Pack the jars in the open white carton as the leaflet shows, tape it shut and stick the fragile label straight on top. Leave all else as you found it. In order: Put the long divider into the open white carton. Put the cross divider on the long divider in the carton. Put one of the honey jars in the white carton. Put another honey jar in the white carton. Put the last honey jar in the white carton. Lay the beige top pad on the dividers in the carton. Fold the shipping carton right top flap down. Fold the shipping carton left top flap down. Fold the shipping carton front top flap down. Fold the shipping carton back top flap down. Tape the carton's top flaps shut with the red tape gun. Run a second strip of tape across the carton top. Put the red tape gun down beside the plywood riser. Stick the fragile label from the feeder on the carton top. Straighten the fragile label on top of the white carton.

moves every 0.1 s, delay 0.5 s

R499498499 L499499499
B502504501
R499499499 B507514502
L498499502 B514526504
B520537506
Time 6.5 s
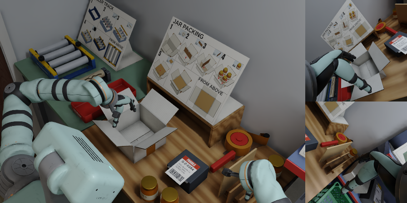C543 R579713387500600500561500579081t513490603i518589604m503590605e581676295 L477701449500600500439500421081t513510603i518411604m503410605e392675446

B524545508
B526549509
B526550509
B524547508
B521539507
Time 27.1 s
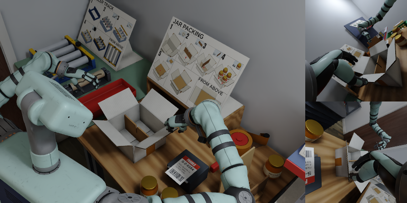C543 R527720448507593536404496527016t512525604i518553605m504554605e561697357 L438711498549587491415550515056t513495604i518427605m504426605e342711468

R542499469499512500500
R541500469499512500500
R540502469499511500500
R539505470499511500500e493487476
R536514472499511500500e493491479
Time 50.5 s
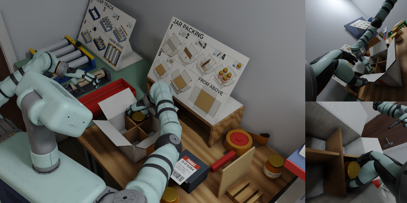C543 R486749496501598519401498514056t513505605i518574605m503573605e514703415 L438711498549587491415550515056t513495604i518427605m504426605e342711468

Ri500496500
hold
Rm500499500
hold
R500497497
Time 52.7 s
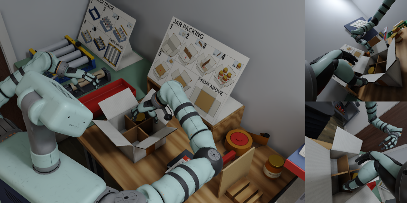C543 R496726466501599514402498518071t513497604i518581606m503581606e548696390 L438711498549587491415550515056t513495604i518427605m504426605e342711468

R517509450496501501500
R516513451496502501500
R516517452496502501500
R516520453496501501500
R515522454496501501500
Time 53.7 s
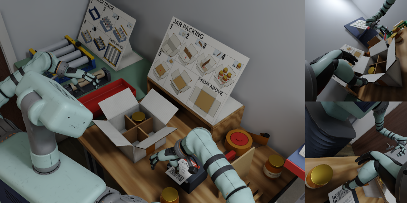C543 R514735411499600504403498525071t513497604i518581606m503581606e562694336 L438711498549587491415550515056t513495604i518427605m504426605e343711468

hold
hold
R500499499
hold
hold
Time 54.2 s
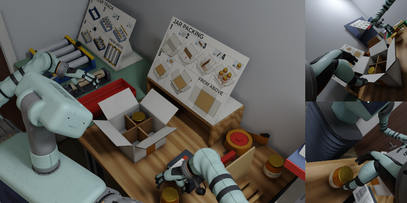C543 R517740402498600501403498525071t513497604i518581606m503581606e561692329 L438711498549587491415550515056t513495604i518427605m504426605e343711468

R499512499
R498524499
R498524498
R499519498
R499511499
hold
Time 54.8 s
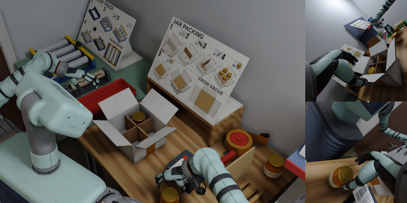C543 R518741402498600501403498525071t513497604i518581606m503581606e560694329 L438711498549587491415550515056t513495604i518427605m504426605e343711468

hold
hold
Rt500505500i500495500m500495500
Rt500511500i500490500m500489500
Rt500512500i500489500m500488500
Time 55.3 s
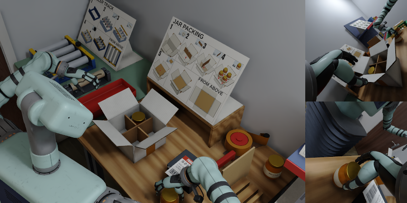C543 R517751402498600501403498525071t513497604i518581606m503581606e560699329 L438711498549587491415550515056t513495604i518427605m504426605e343711468

R500499499t500511500i500489500m500488500
Rt500501500m500497500
Rt501515499i500492500m500495499
Rt502533493i500482497m501490497
Rt504546486i499474494m501486496
Rm501485496
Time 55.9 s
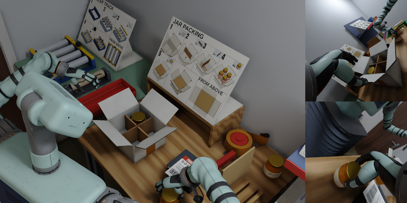C543 R517751402498600501403498525053t513506605i518572606m503572606e560699329 L438711498549587491415550515056t513495604i518427605m504426605e343711468

Rt503545484i499471492m500482495
R499492500
R498481502m501482496
R494470509
R488462519500499500500
R484459525
R483460527500499500500
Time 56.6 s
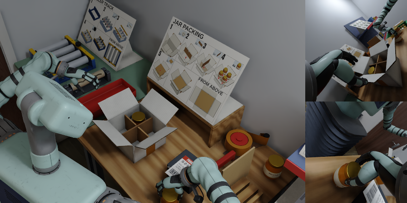C543 R517750402498600500403498526049t513508605i518570605m503570605e560698329 L438711498549587491415550515056t513495604i518427605m504426605e343711468

R483461527500498500500
R483460527
R483460526501499501500
R484460526501498501500
R485463526
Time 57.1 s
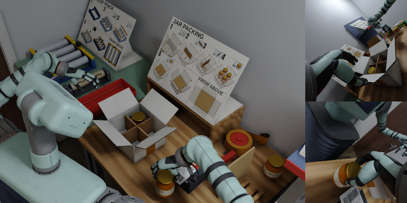C543 R511731413498600500403498524049t513508605i518569605m504571605e562693343 L438711498549587491415550515056t513495604i518427605m504426605e343711468

R485466527501499500500
R487472529501499500500
R490481531501499500500
R494491533501498500500
R497500536
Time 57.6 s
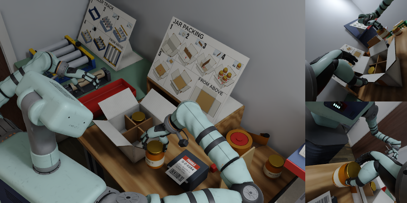C543 R502711428498600500402498521049t513508605i518569605m504571605e560685365 L438711498549587491415550515056t513495604i518427605m504426605e342711468

R500508538501499500500
R503516539501499500500
R504520540501499500500
R504522541502498499500
R504522541t505545484
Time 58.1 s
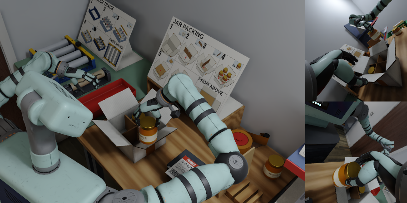C543 R497703447498600499402498518049t512508605i518569605m504571605e553681384 L438711498549587491415550515056t513495604i518427605m504426605e342711468

R504522541501499500500
R504517531
R502508513502500499500
hold
hold
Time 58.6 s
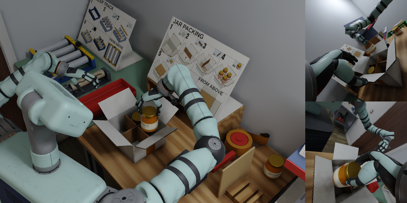C543 R499715471498600499401498515049t512508605i518569605m504571605e539686401 L438711498549587491415550515056t513495604i518427605m504426605e342711468

hold
hold
R500510498501500500500
R500522498502500499500
R501528497
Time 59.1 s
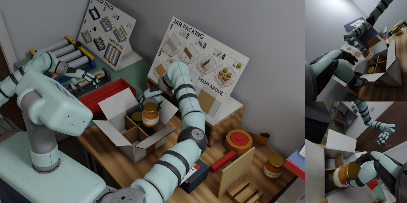C543 R500720480498600500401498514049t513508605i518569605m504570605e532687408 L438711498549587491415550515056t513495604i518427605m504426605e342711468

R501531497e498516499
R500532498e496516500
R500531498e495517501
R499526498
R500521498
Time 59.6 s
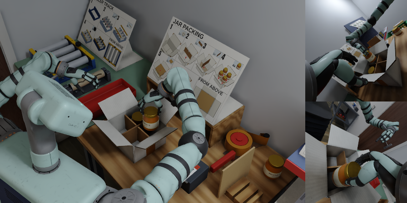C543 R500729480499600502401499514049t513508605i518569605m504570605e533693406 L438711498549587491415550515056t513495604i518427605m504426605e342711468

R500514498t506545484
R500508497
R500503498
R500499498
hold
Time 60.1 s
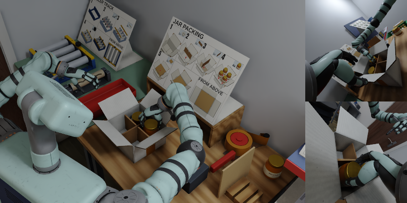C543 R500746480499600502401499514049t513508605i518569605m504570605e531702406 L438711498549587491415550515056t513495604i518427605m504426605e342711468

hold
R500499498t501535491i499478496m500487497
R500498498t500513499i499492499m500496499
Rt500499500i500501500m500501500
Rt500499500i500501500
